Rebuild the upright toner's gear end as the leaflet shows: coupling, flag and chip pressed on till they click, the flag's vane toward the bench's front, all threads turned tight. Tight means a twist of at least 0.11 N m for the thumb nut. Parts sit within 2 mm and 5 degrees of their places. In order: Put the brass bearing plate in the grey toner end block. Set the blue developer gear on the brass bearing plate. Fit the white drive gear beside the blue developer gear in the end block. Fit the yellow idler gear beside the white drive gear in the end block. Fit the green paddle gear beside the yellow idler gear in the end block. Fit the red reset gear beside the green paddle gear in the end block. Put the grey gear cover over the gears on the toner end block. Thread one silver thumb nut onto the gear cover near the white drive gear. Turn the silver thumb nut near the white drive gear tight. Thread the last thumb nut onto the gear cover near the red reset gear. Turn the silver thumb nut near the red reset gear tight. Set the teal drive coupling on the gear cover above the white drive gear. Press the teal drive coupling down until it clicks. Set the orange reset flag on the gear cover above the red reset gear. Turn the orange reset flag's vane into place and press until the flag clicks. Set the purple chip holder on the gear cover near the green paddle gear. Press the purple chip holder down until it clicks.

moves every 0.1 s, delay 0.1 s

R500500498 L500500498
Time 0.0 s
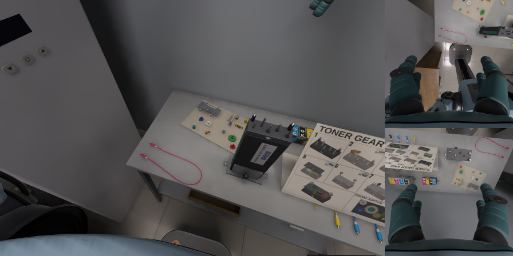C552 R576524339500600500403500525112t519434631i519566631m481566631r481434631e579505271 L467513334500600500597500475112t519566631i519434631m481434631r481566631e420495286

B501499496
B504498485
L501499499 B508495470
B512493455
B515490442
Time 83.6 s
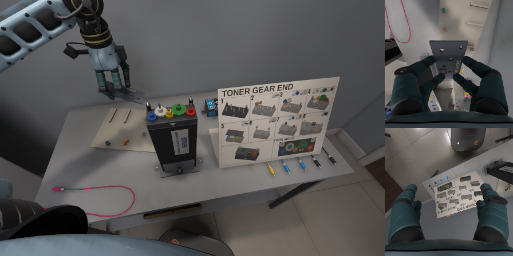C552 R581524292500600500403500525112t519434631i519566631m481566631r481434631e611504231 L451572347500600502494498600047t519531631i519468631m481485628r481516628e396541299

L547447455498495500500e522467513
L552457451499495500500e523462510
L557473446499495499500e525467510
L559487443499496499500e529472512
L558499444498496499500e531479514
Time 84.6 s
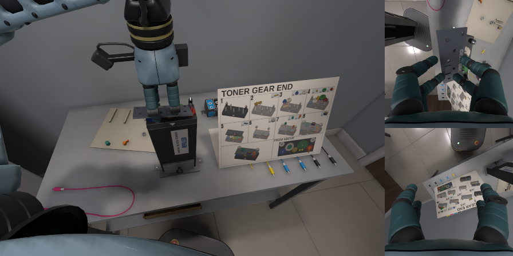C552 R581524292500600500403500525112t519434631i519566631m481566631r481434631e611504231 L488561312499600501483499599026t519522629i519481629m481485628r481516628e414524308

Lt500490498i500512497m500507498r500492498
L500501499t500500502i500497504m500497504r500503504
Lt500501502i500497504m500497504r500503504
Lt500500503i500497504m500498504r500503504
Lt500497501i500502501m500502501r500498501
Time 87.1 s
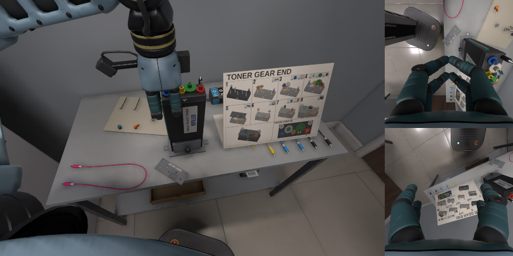C552 R581524292500600500403500525112t519434631i519566631m481566631r481434631e611504232 L488562312500600500483500599000t519506631i519493631m481494631r481507631e414524308

Lr500496498
Lt500497499i500504498
Lm500505498
Lt500498499
Lr500496498
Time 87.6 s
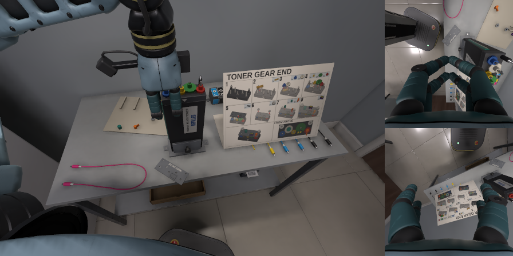C552 R581524292500600500403500525112t519434631i519566631m481566631r481434631e611504231 L488562312500600500483500599000t519506631i519493631m481494631r481507631e414524308

Lt500501500i500501499m500501499r500499499
Lt500515504i500485504m500485504r500515504
Lt500536506i500470506m500464506r500535506
Lt500552501i500450502m500445501r500547503
Lt500543497i500459499m500458499r500546497
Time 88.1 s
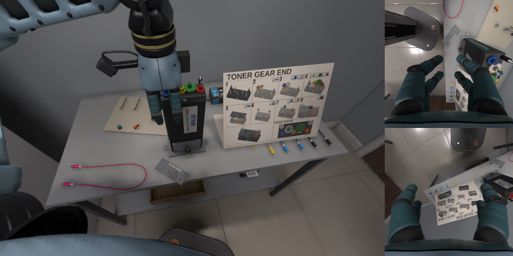C552 R581524292500600500403500525112t519434631i519566631m481566631r481434631e611504231 L488562312500600500483500599040t519531637i519475636m481473637r481527636e414524308

Lt500526494i500466494m500469494r500532494
Lt500511496
Lr500507497
hold
L499505498500503500500t500488499i500511499m500511499r500488499
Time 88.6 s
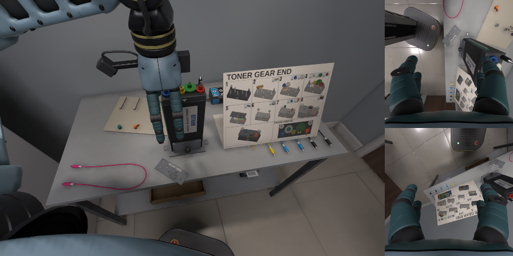C552 R581524292500600500403500525112t519434631i519566631m481566631r481434631e611504231 L488562312500600500483500599112t519567631i519434631m481434632r481566631e414524308

L499515497500509500500t500487500i500512500
L498531495500519500500t500489499i500511499m500510499r500489499
L497546493500528500500t500489499i500511499m500510499r500489499
L496558492500535500500t500488497i500512499m500511500r500488498
L496564491500539500500t500487490i500513492m500512495r500487492
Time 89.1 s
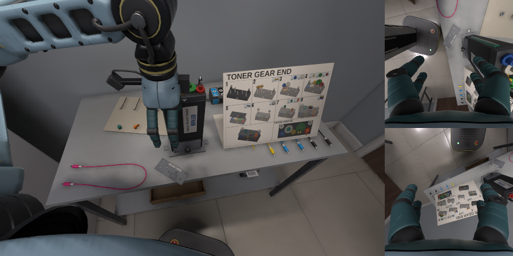C552 R581524292500600500403500525112t519434631i519566631m481566631r481434631e611504231 L488576310500600500512500599079t519547630i519451631m481450631r481548631e412531309

L497566492500537500500t500492491i500513488m500512489r500487488
L497566494500531499500t500495491i500506491m500507491r500494491e497528503
L497566497501521499500t500497495i500504493m500505491r500496493e497526502
L498567499501511499500t500498499i500502500m500503500r500498500e498525502
L498567501t500495499i500507499m500508500r500493499
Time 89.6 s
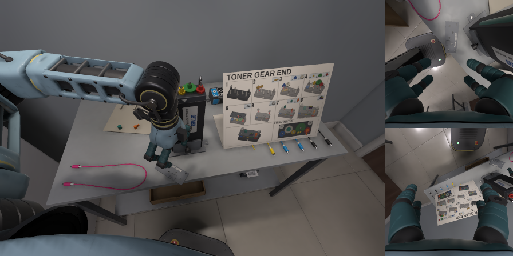C552 R581524292500600500403500525112t519434631i519566631m481566631r481434631e611504231 L487602309500600500551500586058t519537619i519463620m481462621r481537619e411542311

L498567503t500499500i500501499m500501498r500500499
L498563505r500501498
L498559506m500498497
L498550506t500501499
L498538506
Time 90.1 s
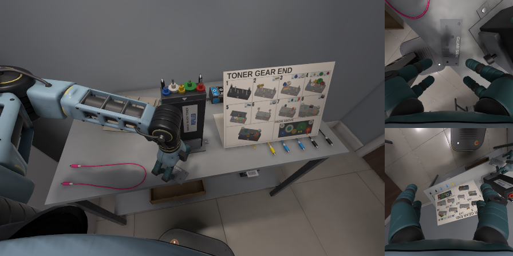C552 R581523292500600500403500525112t519434631i519566631m481566631r481434631e610504231 L486631310500600499553501585055t519535619i519465619m481464619r481536618e413554312

L498524505
L499513503
hold
L500502500
hold
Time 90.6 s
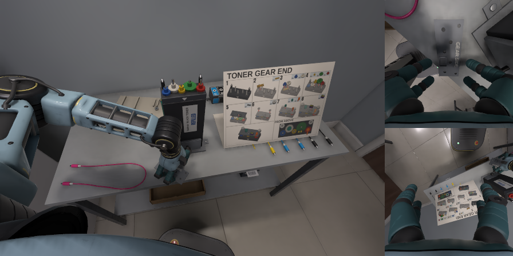C552 R581523292500600500403500525112t519434631i519566631m481566631r481434631e610504231 L486637312500600500552500585055t519535618i519464619m481464618r481536618e414557312

L500500500500500500500
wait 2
L499506500
L498514500
L498519499
L498518499
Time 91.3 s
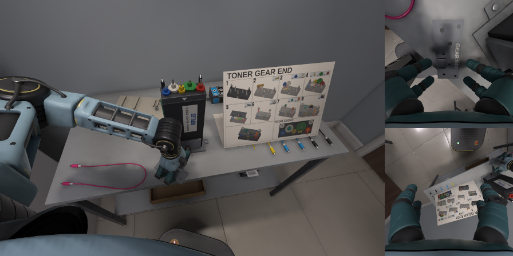C552 R581523292500600500403500525112t519434631i519566631m481566631r481434631e610504231 L486640312500600500552500585055t519535618i519464619m481464618r481536618e414558313

L499516499
L499514499
L500509499
Lt500497498i500503498m500503498r500497498
L500502499t500497499i500504499m500504499r500495499
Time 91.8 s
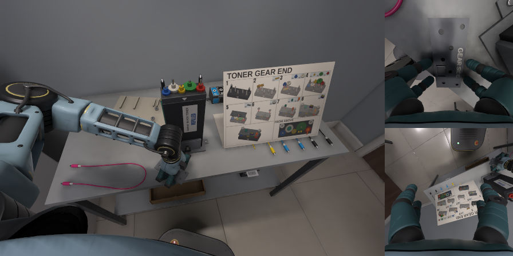C552 R581523292500600500403500525112t519434631i519566631m481566631r481434631e610504231 L485646312500600500552500585055t519535618i519464618m481464618r481536618e415561313

L500503499t500494498i500509498m500509498r500491498
Lt500492497i500513496m500513496r500487496
Lt500497499i500505499m500506498r500495498
Lm500504499
L499502501t500500499i500502499m500505497r500499499
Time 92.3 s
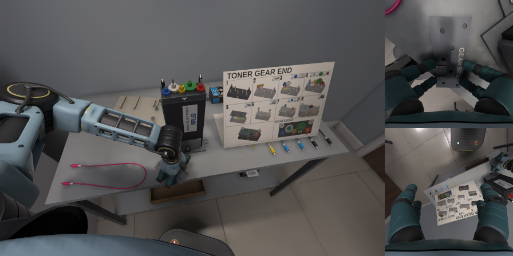C552 R581523292500600500403500525112t519434631i519566631m481566631r481434631e610504232 L486647312500600500552500585040t519528615i519473615m481471616r481526615e415562313

Lt500498498m500505497r500498498
Lt500497498i500504498m500506497r500497498
Lt500496498i500505497m500506497r500495497
Lt500496497i500505497m500506496r500493496
Lt500495497i500506497m500507496
Li500507497m500508496r500492496
hold
L499499499
L499489499
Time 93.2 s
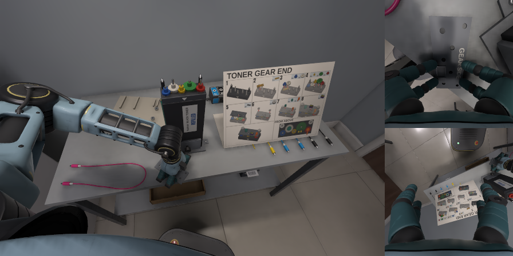C552 R581523292500600500403500525112t519434631i519566631m481566631r481434631e610504231 L485647312500600500552500585037t519527612i519474613m481473613r481527613e415562313

L500476499
L500459499500498500500
L499447497500495500500
L499434495500491500500e489471497
L498424493500488500500e489467497
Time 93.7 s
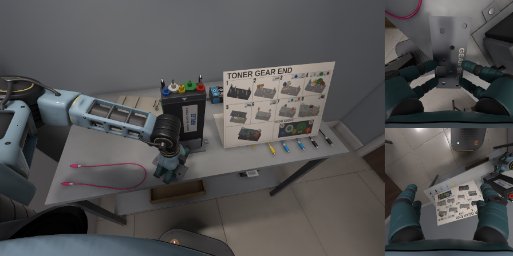C552 R581523292500600500403500525112t519434631i519566631m481566631r481434631e610504231 L485630311501600500548499588037t519527612i519474613m481473613r481527613e411555311

L498417492500486501500e492464496
Re500500501 L498414492499485501500e494465495
L498414492499484501500e497465495
L498414491499484501500e499467495
L498413491499484501500e502466495
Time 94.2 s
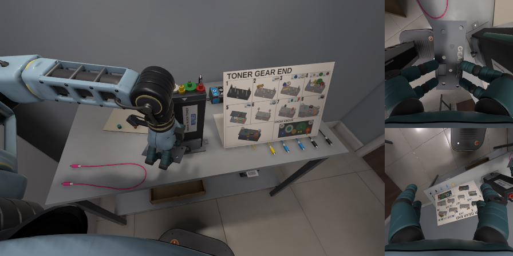C552 R581523292500600500403500525112t519434631i519566631m481566631r481434631e611504231 L485594309501600501527499596028t519523610i519479611m481473613r481527613e408540309

L499413493499484501500e505464495
L501427497499486500500e508469496
L502455500499491500500
hold
L500496500
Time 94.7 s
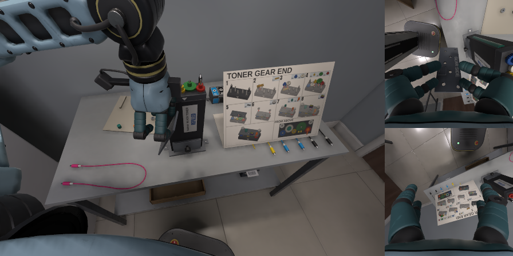C552 R581523292500600500403500525112t519434631i519566631m481566631r481434631e610504232 L485568308501600501510499599026t519522610i519481611m481473613r481526613e409529307

hold
hold
hold
hold
hold
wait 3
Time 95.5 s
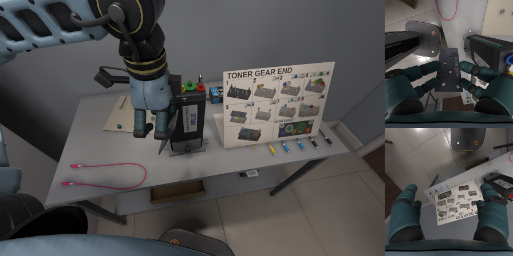C552 R581523292500600500403500525112t519434631i519566631m481566631r481434631e611504231 L485568307500600500510500600026t519522610i519481611m481473613r481527613e410529307

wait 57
L494502501
L487504503
L478508505
L471510507
L465513510
L462517511
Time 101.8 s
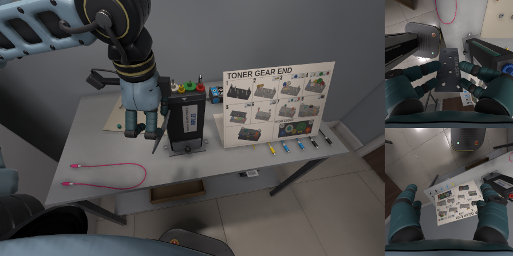C552 R581523292500600500403500525112t519434631i519566631m481566631r481434631e610504231 L479570309501600500510500600026t519522610i519481611m481473613r481527613e404532304

L461520512
L462524513
L464527514
L466530514
L470532514
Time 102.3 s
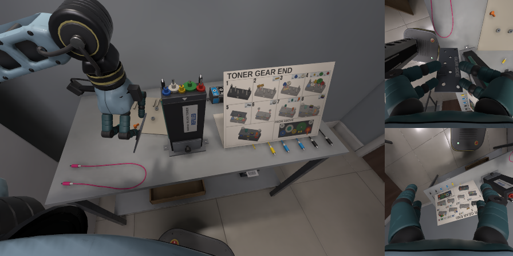C552 R581523292500600500403500525112t519434631i519566631m481566631r481434631e611504232 L463579315501600500510500600026t519522610i519481611m481473613r481527613e391541293

L473534514
L476537514
L478538514
L480539514
L481538513
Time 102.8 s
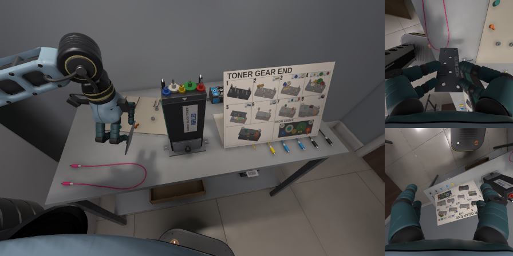C552 R581523292500600500403500525112t519434631i519566631m481566631r481434631e611504232 L451595321501600499510500600026t519522610i519481611m481473613r481527613e385547284

L483534512
L486528510
L490521507
L493515505
L496508502
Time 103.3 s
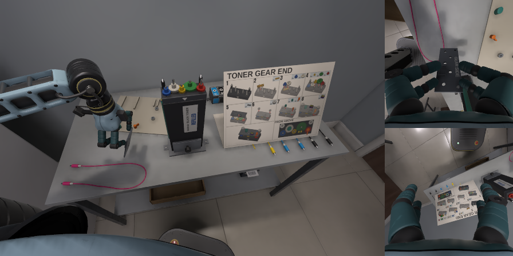C552 R581523292500600500403500525112t519434631i519566631m481566631r481434631e611504232 L444609327500600499510500600026t519522610i519481611m481473613r481527613e383550281

hold
hold
hold
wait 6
L500500500
hold
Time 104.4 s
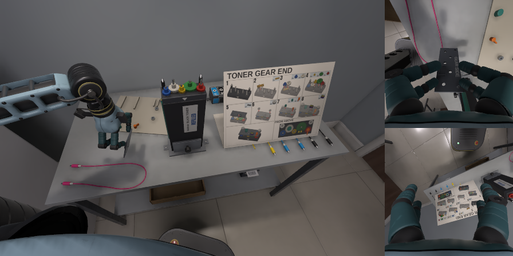C552 R581523292500600500403500525112t519434631i519566631m481566631r481434631e611504232 L443611327500600500510500600026t519522610i519481611m481473613r481527613e383550280

hold
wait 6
B501500500
B502500500
B504500500
B505500500
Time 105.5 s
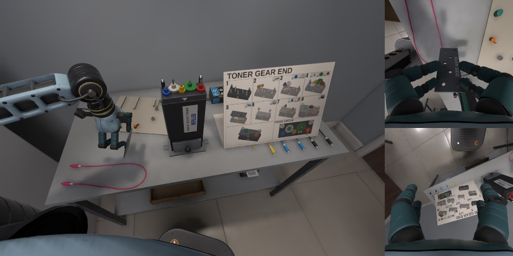C552 R581523292500600500403500525112t519434631i519566631m481566631r481434631e611504232 L443611328500600500510500600026t519522610i519481611m481473613r481527613e383550281

B507499500
B508499500
B509499500
B509500500
B510500500
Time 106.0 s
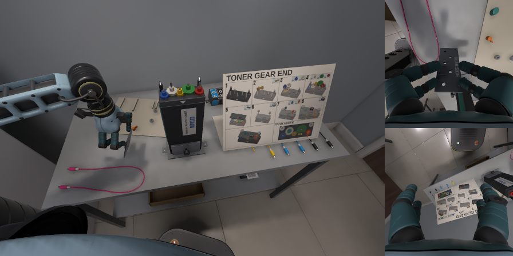C552 R581523292500600500403500525112t519434631i519566631m481566631r481434631e611504232 L443611328500600500510500600026t519522610i519481611m481473613r481527613e383550280

B511500500
B511499500
B511499500
B511499500
B511499500
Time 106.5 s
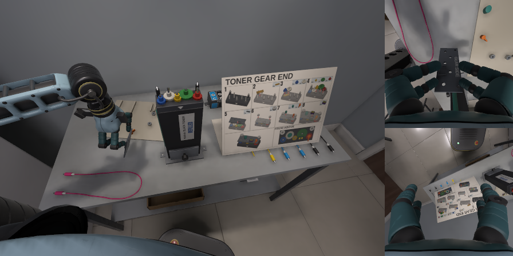C552 R581523292500600500403500525112t519434631i519566631m481566631r481434631e611504231 L443611328500600500510500600026t519522610i519481611m481473613r481527613e383550280

B510499500
B509500500
B508500500
B508500500
B507499500
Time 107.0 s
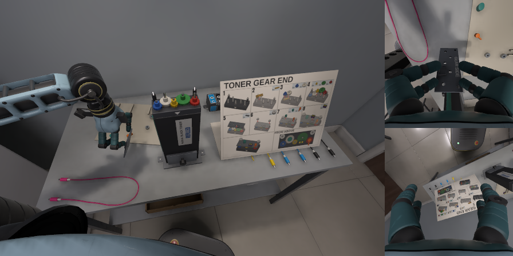C552 R581523292500600500403500525112t519434631i519566631m481566631r481434631e611504231 L443611327500600500510500600026t519522610i519481611m481473613r481527613e383550280

B505500500
B503500500
L500499498
B501500500
B502500500
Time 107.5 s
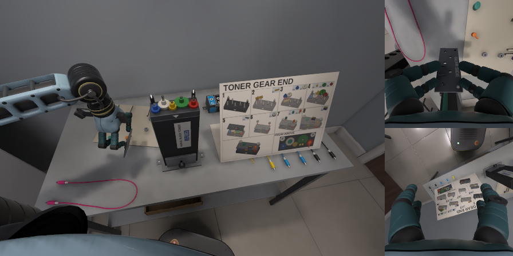C552 R581523292500600500403500525112t519434631i519566631m481566631r481434631e611504231 L443611327500600500510500600026t519522610i519481611m481473613r481527613e383550280

B505499500
B507499500
B509499500
B509500500
B509500500
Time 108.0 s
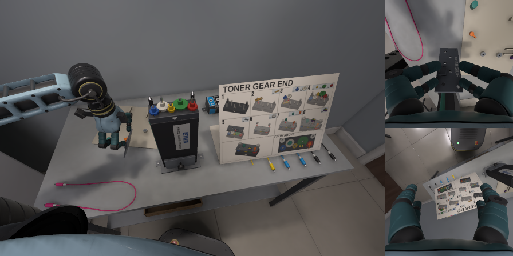C552 R581523293500600500403500525112t519434631i519566631m481566631r481434631e611504232 L443611328500600500510500600026t519522610i519481611m481473613r481527613e383550281

B507500500
hold
hold
hold
hold
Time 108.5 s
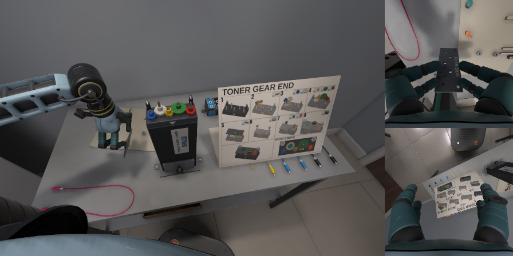C552 R581523292500600500403500525112t519434631i519566631m481566631r481434631e611504231 L443611327500600500510500600026t519522610i519481611m481473613r481527613e383550280

hold
hold
hold
hold
hold
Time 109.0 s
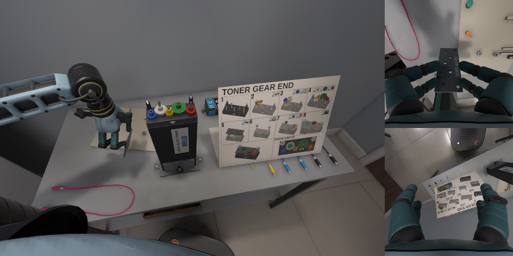C552 R581523292500600500403500525112t519434631i519566631m481566631r481434631e611504231 L443611327500600500510500600026t519522610i519481611m481473613r481527613e383550280

hold
hold
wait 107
L496500504
L491500511
L484501519
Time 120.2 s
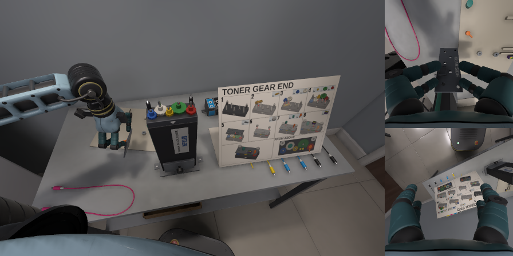C552 R581523292500600500403500525112t519434631i519566631m481566631r481434631e611504232 L443611328500600500510500600026t519522610i519481611m481473613r481527613e383550280

L480501525
L475502531
L471502536
L469502539
L468502541
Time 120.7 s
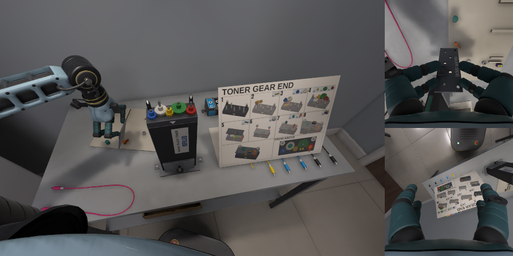C552 R581523292500600500403500525112t519434631i519566631m481566631r481434631e611504232 L433612341501600499510500600026t519522610i519481611m481473613r481527613e384550283

L468503541
L468503541
L468503540
L468502540
L468502540
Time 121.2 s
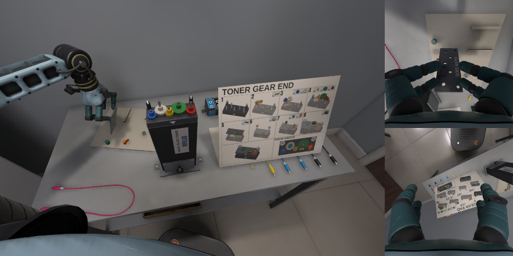C552 R581523292500600500403500525112t519434631i519566631m481566631r481434631e611504231 L420614357501600499510501600026t519522610i519481611m481473613r481527613e387551288

L468502541
L469502540
L470503538e526500529
L475507531
L481512524
